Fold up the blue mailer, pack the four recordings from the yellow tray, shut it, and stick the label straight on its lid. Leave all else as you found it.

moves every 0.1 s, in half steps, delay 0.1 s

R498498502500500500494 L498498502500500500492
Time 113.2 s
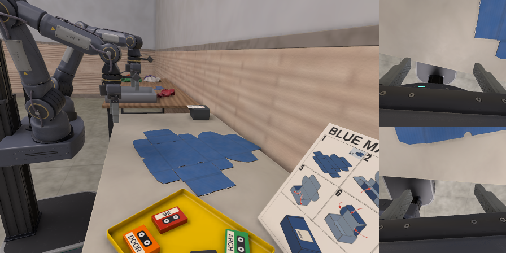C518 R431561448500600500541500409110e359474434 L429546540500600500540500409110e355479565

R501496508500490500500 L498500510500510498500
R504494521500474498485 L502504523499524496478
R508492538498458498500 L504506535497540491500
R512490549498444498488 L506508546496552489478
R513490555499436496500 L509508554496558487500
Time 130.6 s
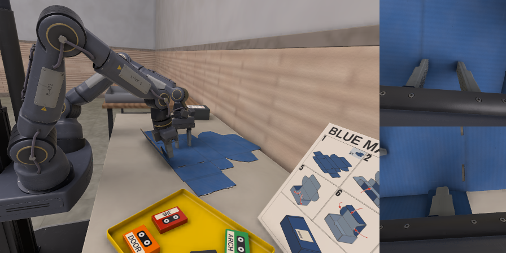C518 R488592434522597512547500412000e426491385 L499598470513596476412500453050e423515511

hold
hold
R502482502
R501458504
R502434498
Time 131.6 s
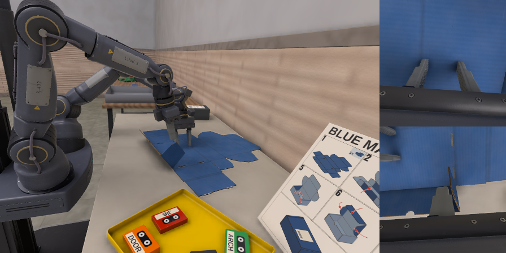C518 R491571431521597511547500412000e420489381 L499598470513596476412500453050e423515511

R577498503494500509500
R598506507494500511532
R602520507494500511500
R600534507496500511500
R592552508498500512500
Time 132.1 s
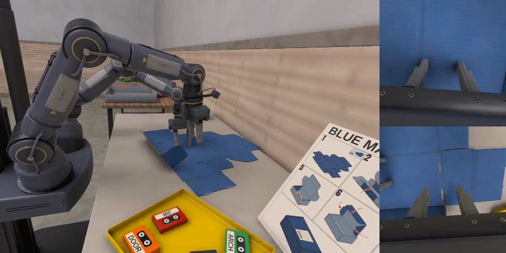C518 R515574432510599507547501412046e442500392 L499598470513596476412500453050e423515511

R588564507500500512508
R584570506500500512500
R580568506500500512500
R568562506500500510500
R550552505499500506500
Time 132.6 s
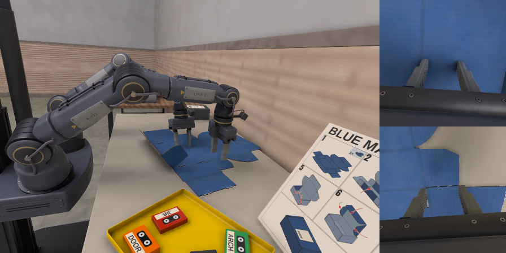C518 R536592434497600506547507412054e464527404 L499598470513596476412500453050e423515511

R526542504
R507536505
R496520511
R491506517
R491500517
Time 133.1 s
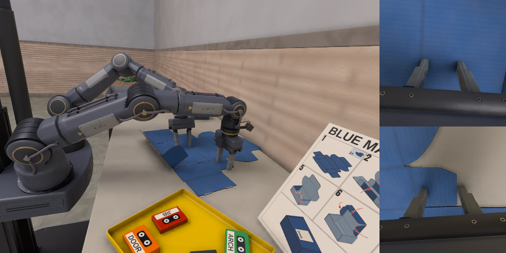C518 R539598435497600505547506412055e467534407 L499598470513596476412500453050e423515511

R494494513
R491478515
R491462517
R485452526
R482448533
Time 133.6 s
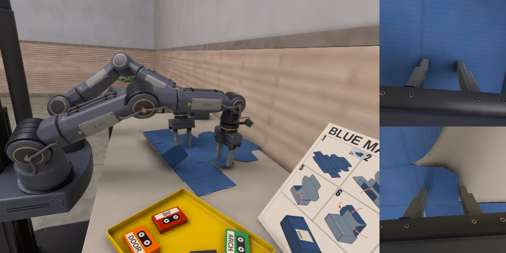C518 R539592436498600504546505412056e466532408 L499598470513596476412500453050e423515511

R476450545
R470458554
R467468561
R464482565
R464498565507498505500
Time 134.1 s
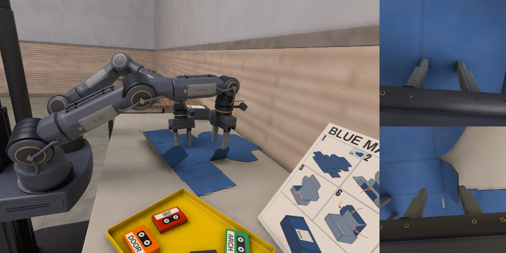C518 R533580448498600504546504412055e462527414 L499598470513596476412500453050e423515511

R464510565511500508500
R468528557513500508500
R474542546513500508500
R482556533513500508500
R487558528515500507500
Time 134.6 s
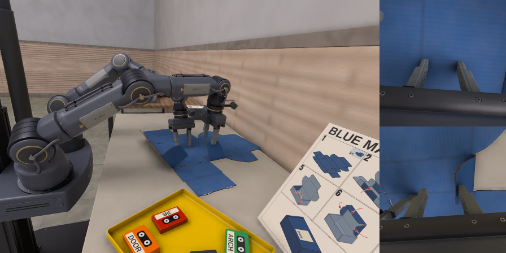C518 R525587461492599513546515412055e461526416 L499598470513596476412500453050e423515511

R488546524513500504500
R491536515510500504500
R495520507
hold
hold
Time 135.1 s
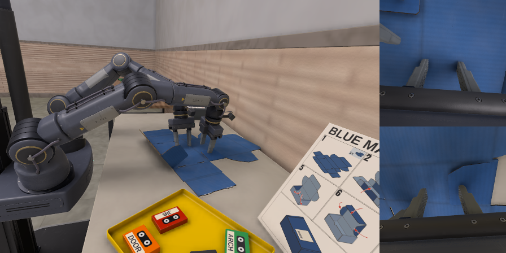C518 R524595464490598519545522414055e463527414 L499598470513596476412500453050e423515511

R501482494498500500500
R506462487492500497500
R511440471489500494500
R513430462487500494500
R512434453489500494500
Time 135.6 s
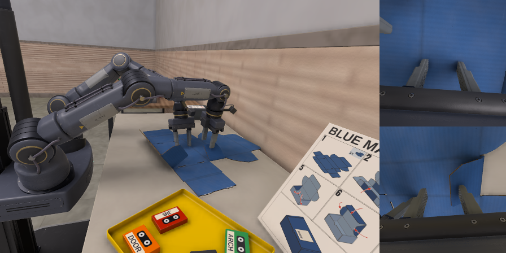C518 R526584459493599513546514412055e461525415 L499598470513596476412500453050e423515511

R511452449491500494500
R507474438494500497500
R505492424
R503502409e495474436
R505506401e491476432
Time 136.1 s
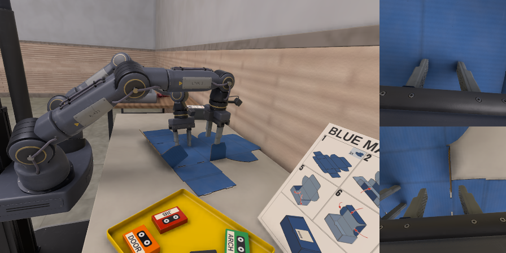C518 R528577441496600508546509412054e458518405 L499598470513596476412500453050e423515511

R505510401e490482437
R505518399498500500500e491488444
R507532402
R509542410498500500500
R511550415498500498500
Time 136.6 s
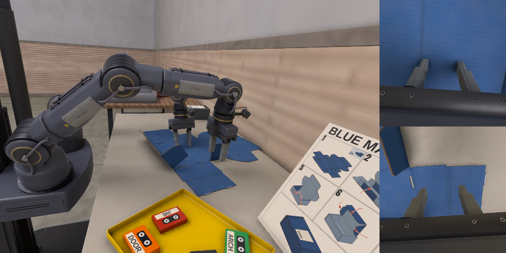C518 R529584415496600507546509412054e457516390 L499598470513596476412500453050e423515511

R510556420
R507552438498500500500
R504542462
R500534486
R498530500
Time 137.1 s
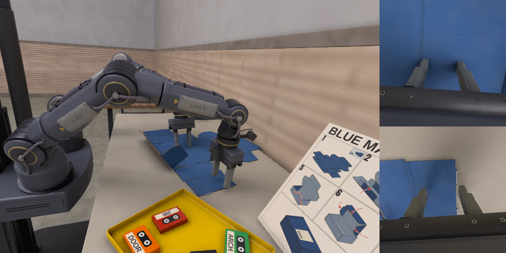C518 R531596401496600507547508412054e458519384 L499598470513596476412500453050e423515511

R492518511
R489506518
R489500518500500500500
R491494517
R489478518
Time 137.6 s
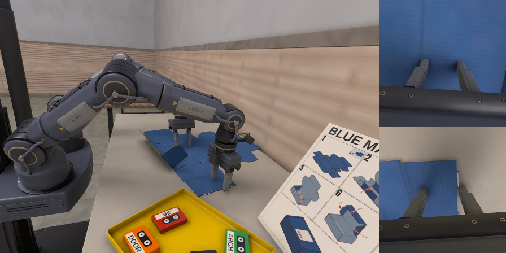C518 R530598402498600505546505411056e458518384 L499598470513596476412500453050e423515511

R488462520
R483450528
R479448537
R474450546
R470456556505498505489
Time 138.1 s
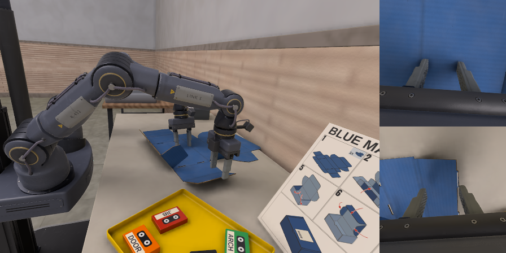C518 R529586406499600504546504411056e454513386 L499598470513596476412500453050e423515511

R465464563
R462476569505498505479
R461496570507496507500
R464516567508498510491
R470532554512498510500
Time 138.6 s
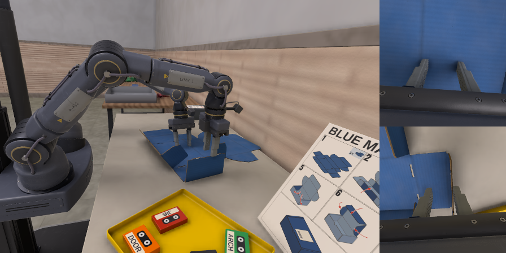C518 R520578421497600507546507412026e450507390 L499598470513596476412500453050e423515511

R476544543513498508496
R482560531511500508500
R485564528511500508500
R488550524511500506500
R491538517510500504500
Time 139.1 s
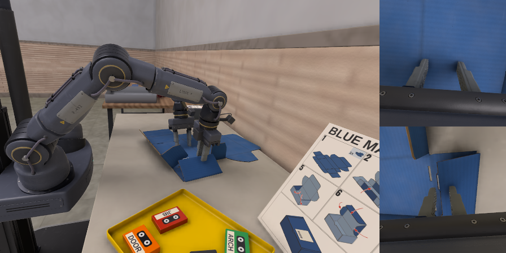C518 R516591429491598517546519413022e453510390 L499598470513596476412500453050e423515511

R494522509
R497508504502500502500
hold
hold
R503484492496500497500
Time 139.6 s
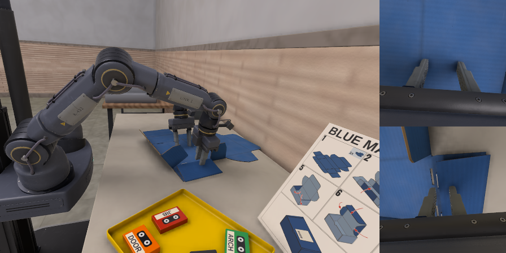C518 R515594430490598519546522414022e454511389 L499598470513596476412500453050e423515511

R510468479493500495500
R516462466487500492500
R521466459483500491500
R527480452481500491500
R527496452483500491500
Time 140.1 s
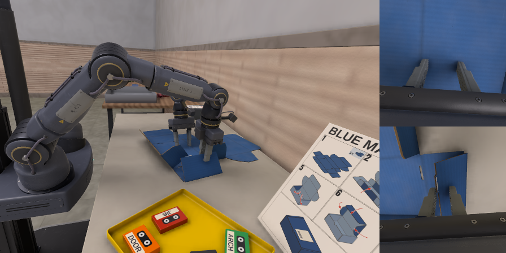C518 R520586422496600507547508412022e451509390 L499598470513596476412500453050e423515511

R524508455485500493500
R518512465491500494500
R509508481
hold
hold
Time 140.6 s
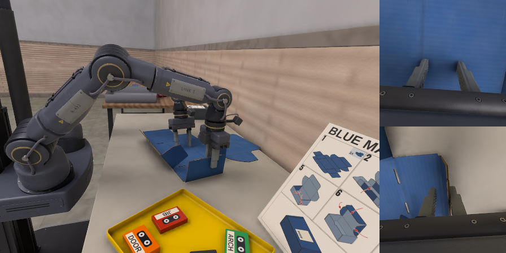C518 R524588414500600500547500412022e452509390 L499598470513596476412500453050e423515511

R500498502498500500478
hold
hold
hold
hold
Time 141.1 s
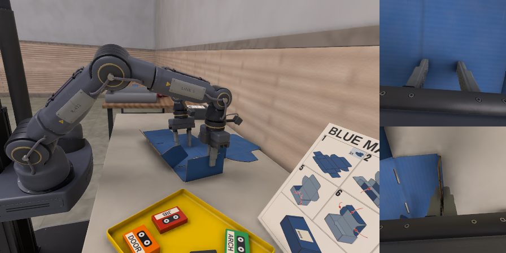C518 R524587414500600500547500412002e452509390 L499598470513596476412500453050e423515511

hold
R498498502
R497484504494500497500
R494470509489500494500
R491456517483500491500
R485448526480500488500
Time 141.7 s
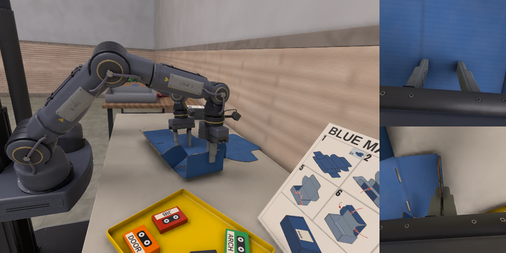C518 R523582416504600491546490412002e449506393 L499598470513596476412500453050e423515511

R482446533478500488500
R479450539478500488500
R476458545480500488500
R474466544481500491500
R476474543483500491500
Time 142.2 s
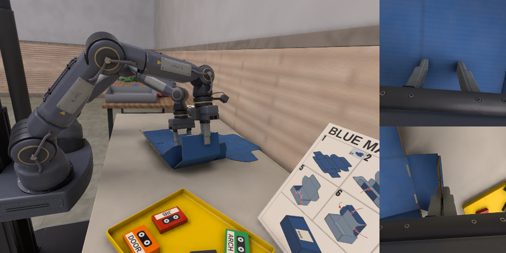C518 R518570425515594471544467416002e443501404 L499598470513596476412500453050e423515511

R480482535487500494500
R489490518494500497500
R495496507
hold
hold
R506508487506500503513
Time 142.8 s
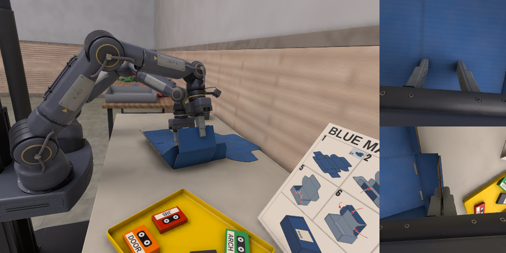C518 R516568430518592465543461419002e441500408 L499598470513596476412500453050e423515511

R513514474513500506535
R516514466519500509500
R514508466519500509540
R509490473515500509540
R500472486511500506540
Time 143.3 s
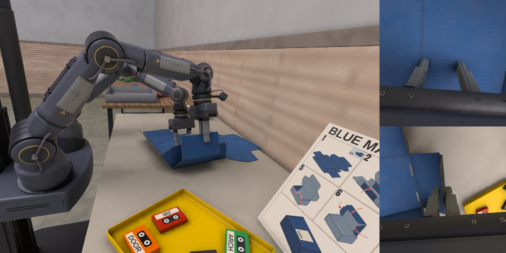C518 R519570423512596477545474415023e444501400 L499598470513596476412500453050e423515511

R491456503506494503537
R481448515504486503527
R475462528507470505500
R472480534513452508500 L494532501
R472500536514440511500 L494510501
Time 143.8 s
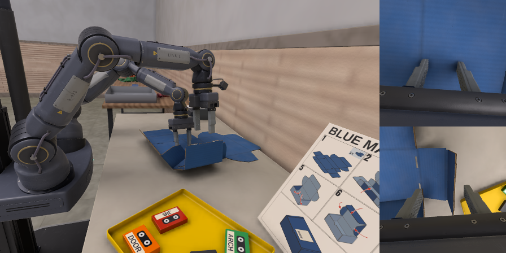C518 R515560426510598486560482422072e440498396 L499598470513596476412500453050e423515511

R471504540516436511508 L494482501
R469506541518434511500 L496440501
R465504541518432511500 L498400500
R465508539518432511500 L494400499500498500500
R465514541518432511500 L490416498502494500496
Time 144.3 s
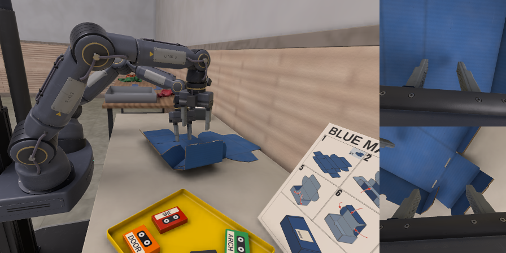C518 R507561436503600506595499468080e440498391 L499584471512597477412500453050e419510510

R467524541517430507500e521518485 L478438500504486499500
R469534539514430502500 L461456501506476499488
R469550537513432498500 L437472501509462497500
R474564534511438496500 L416480502513450498484
R482578523509456495500 L402484501514444498500
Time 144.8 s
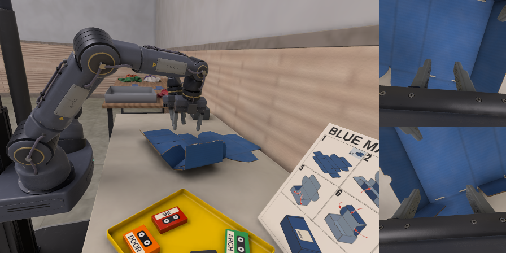C518 R500571447491598517595503531080e444503388 L489571471518597486424504435032e405497508

R490588512505474497500 L398486503515440496492
R495596505 L398490503511438496500
R498594502500498498500 L402494503509438493493
R498572502 L410504505504438490500
R498542500 L422512507498440486495
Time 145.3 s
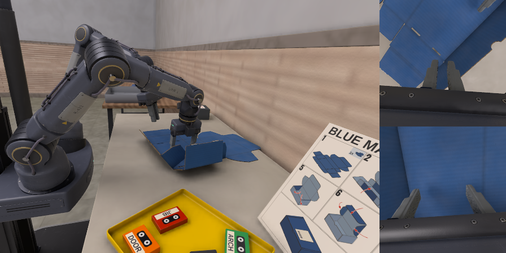C518 R498595449490598518588500547080e451509388 L463568472524597508470515406015e382486504

R500530500500500500500 L428520508493440481500
R500524500 L434526509490440478490
R498524500 L439530510488442478500
L443530511490444478500
L450526510491452480500
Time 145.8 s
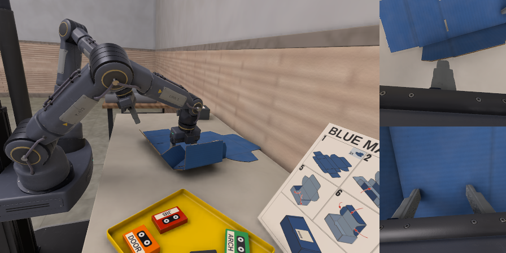C518 R498598449490598518588500547080e452510389 L445575474536592516525508404000e368483506

R498524500 L462518506493462485500
L479510504495478491500
hold
L500500500500498500500
hold
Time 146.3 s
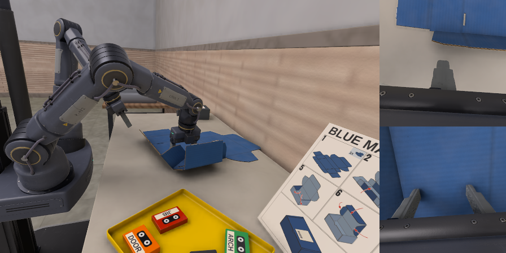C518 R498598449490598518588500547080e452510389 L438578476540589521546500411000e366483506

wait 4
L502500500
hold
hold
hold
R498524498 L511524508
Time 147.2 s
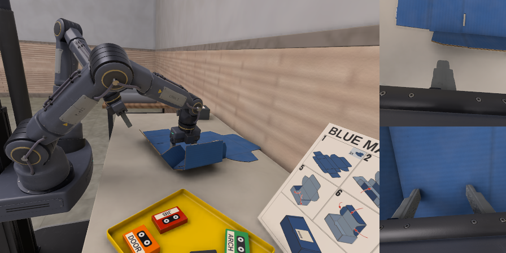C518 R498598449490598518588500547080e452510389 L439578475540589522547500412000e366483506

L524548514
L531564518
L532566516
L530556515
L528542515
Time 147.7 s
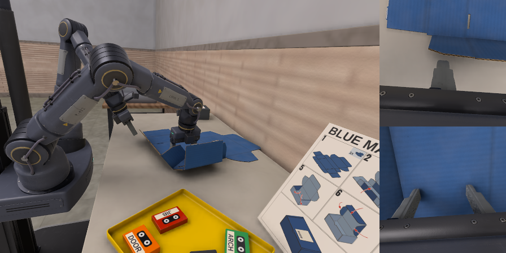C518 R498598449490598519588500547080e452510389 L445592479540589522547501412000e378484497

L533522518
L541506523
L540492525
L539486523
L540480517
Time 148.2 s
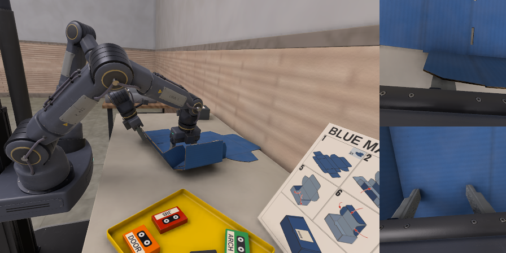C518 R498598449490598519588500547080e452510389 L455595484540589522547500412000e385486498

L543478509
L547476500497500506500
L544480489492500511500
L541482477492500513500
L534486467491500515500
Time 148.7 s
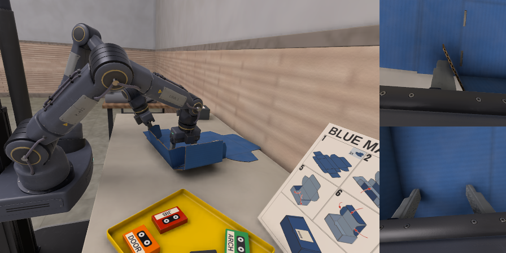C518 R498598449490598519588500547080e452510389 L466590485535592518547500412000e391488500

L528488456491500517500
L518492452491500517500
L509500447494500513500
L501508447495500507500
L492516452
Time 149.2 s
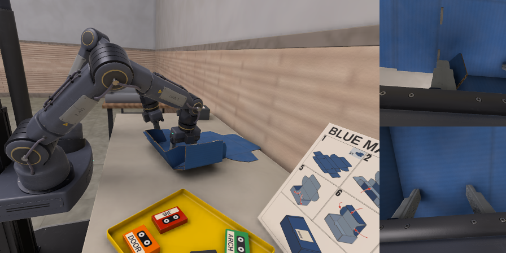C518 R498598449490598519588500547080e452510389 L471588473522597512547500412000e399492497

L489522458
L492516474500500500500
L497506491
hold
hold
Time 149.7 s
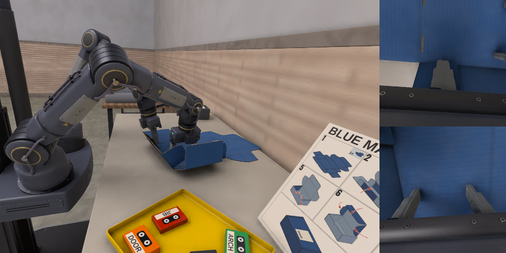C518 R498598449490598519588500547080e452510389 L470592465522597512547500412000e401493493

hold
R496524497 L498480498
L498458498
L496434501
L495420507
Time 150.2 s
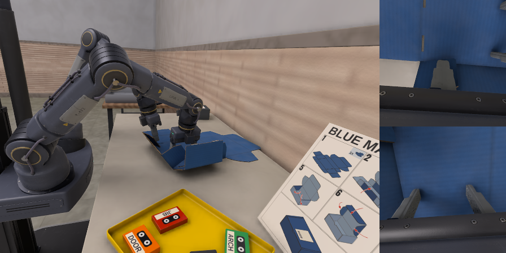C518 R498598449490598519588500547080e452510389 L470586465522597511547500412000e397491495

L495424515500500502500
L502436527500500502514
L516460539499500504500
L530482550497500506535
L547496567494500509500
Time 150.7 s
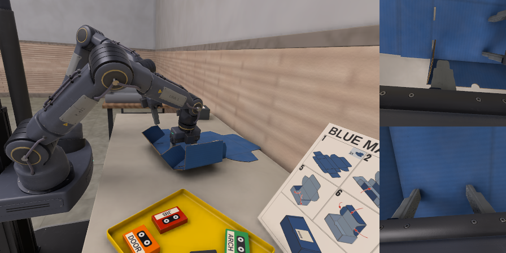C518 R498598449490598519588500547080e452510389 L471570472520597511547500412000e394490500

L557506579494500511540
L561520584494500511500
L559536581492500509500
L553552572490500508500
L549562567488500508509
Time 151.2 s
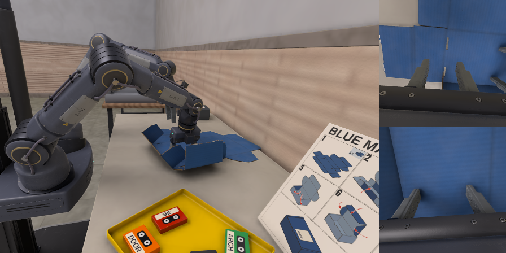C518 R498598449490598519588500547080e452510389 L487576492510599504547499412046e408499507

L548568565489500506500
L546568563491500507500
L538560551493500505500
L530552538493500503500
L515542517
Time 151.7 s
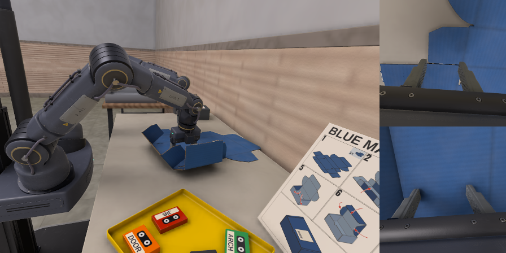C518 R498598449490598519588500547080e452510389 L498593508503600495547494412055e422514514

L508536501
L506520489500500500500
L509506483
L507500485
L504494489
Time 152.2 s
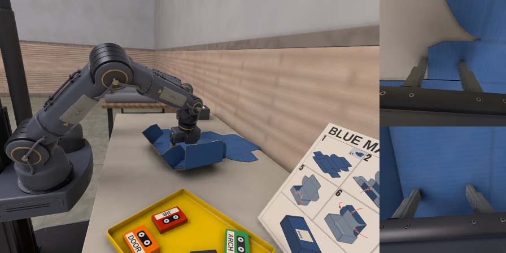C518 R498598449490598518588500547080e452510389 L501598508503600495547494412056e424517514

L504478487
L507462485
L510450475
L516446466
L522448457
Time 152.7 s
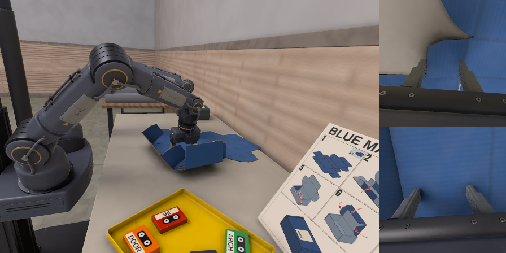C518 R498598449491598518588500547080e452510389 L502591506502600495547495412056e424516511

L525456448
L530470442
L533480437
L533498437492500497500
L533510437491500494500
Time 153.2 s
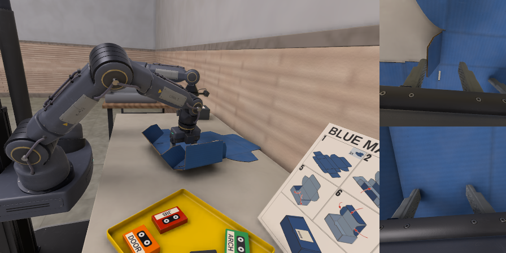C518 R498598449490598518588500547080e452510389 L508580494503600495547494412056e430521502

L528528444489502494500
L524542453487502494500
L518558467487500494500
L515560474487500492500
L510544479489500492500
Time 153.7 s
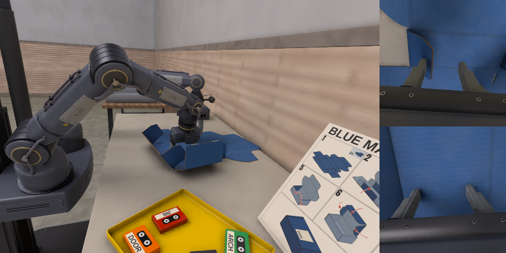C518 R498598449490598519588500547080e452510388 L515588482507599486546484413055e433526500

L505536485491500494500
L504522490
hold
hold
L497480506502500502500
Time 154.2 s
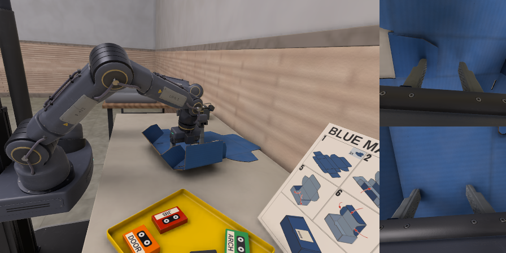C518 R498598449490598519588500547080e452510389 L516595479510598481546478414056e433527501

L489458514508500503500
L479434529513500506500
L469422537515504507510
L469434539513522504500
L473454538510544500524
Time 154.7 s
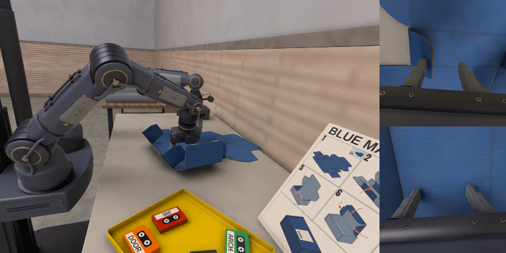C518 R498598449490598519588500547080e452510389 L511580485506599490544488411055e430521501

L482478531507562497500
L489490529505574495531
L494496525505580495500
L494500525505582495513
L492504521503580494500
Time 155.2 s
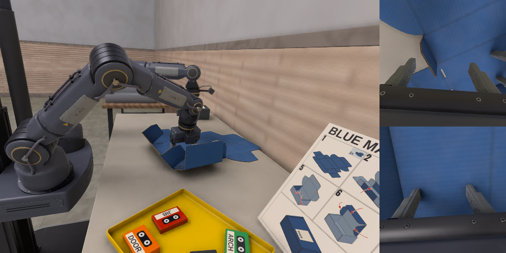C518 R498598449490598519588500547080e452510389 L508576493504600492483493402100e427519506

L493508519503580494506
L493514515503582492500e497504528
L492520509503578494500e497506528
L493522507503566494500
L495520505503552496500
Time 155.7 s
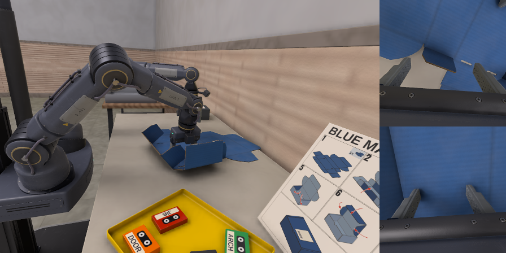C518 R498598449490598518588500547080e452510389 L506579497504600492426498433110e426519512

L498510502502530498500
L498504500
hold
hold
L496516499
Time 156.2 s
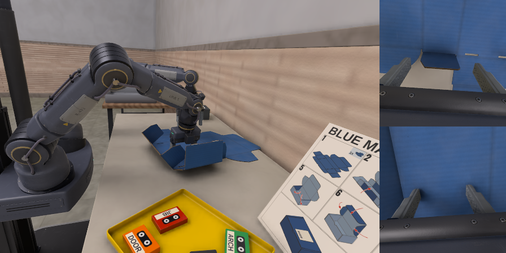C518 R498598449490598519588500547080e452509389 L506582498504600493412500453110e426520513

L494532499
L492530497
L489514494
L485504491
L483500491
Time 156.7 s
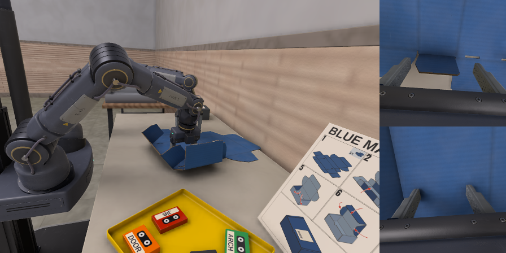C518 R498598449490598519588500547080e452509389 L504587497504600493412500453110e426519515

L483488491498500500500
L481480491
L478472488497502504500
L474470483497502506500
L469468480497500508500
